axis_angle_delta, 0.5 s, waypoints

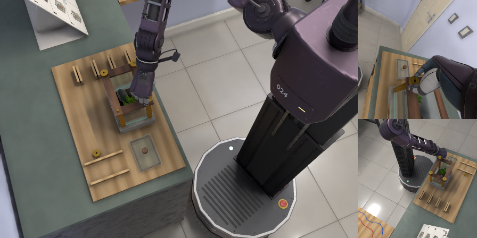R 304 -331 1039, 0 0 -100, 81 58 0, 13, tips 13 20 105, 13 52 105, 5 38 59, -8 35 52, -18 34 47. Base. Camera 592 127 2066, -28 -31 -91, -77 64 2

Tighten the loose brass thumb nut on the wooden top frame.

position: 0.0 0.0 0.0; gripper: 1.5; thumb: -1.1 0.0 0.0; index: 1.1 0.2 0.0; middle: 0.0 0.0 0.0; ring: 0.0 0.0 0.0; little: 0.0 0.0 0.0
base: 0.0 0.0 0.0
